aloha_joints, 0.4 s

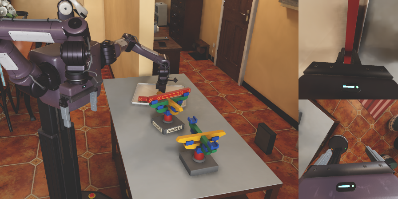R joints -6 146 26 103 -84 57 124, 410 -305 496, 0 0 -100, 0 -100 0, 110. L joints 99 108 -131 65 -59 11 -103, 146 719 41, 0 0 -100, 44 -90 0, 21. Torso joints 811. Base. Camera 1013 -880 977, -46 76 -46, 85 53 2
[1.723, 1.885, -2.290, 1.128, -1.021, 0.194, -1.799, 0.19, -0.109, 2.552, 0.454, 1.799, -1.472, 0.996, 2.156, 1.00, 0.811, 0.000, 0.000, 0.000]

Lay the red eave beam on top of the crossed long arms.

[1.608, 1.834, -2.024, 1.116, -1.185, 0.172, -1.947, 0.00, -0.114, 2.554, 0.455, 1.796, -1.470, 0.996, 2.156, 1.00, 0.811, 0.000, 0.000, 0.000]
